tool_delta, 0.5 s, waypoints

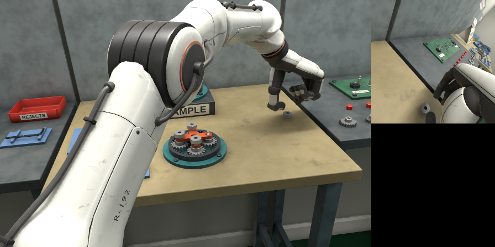R 274 405 824, 2 100 1, 92 -3 40, 20, tips 24 37 154, 24 96 156, 9 62 105, -14 57 94, -31 56 84. Base. Camera 1289, -3 47 88, 100 6 0

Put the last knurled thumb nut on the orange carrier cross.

R504500534500500500501t499499500i500500499m500500500r500500500l501500500 B500500500
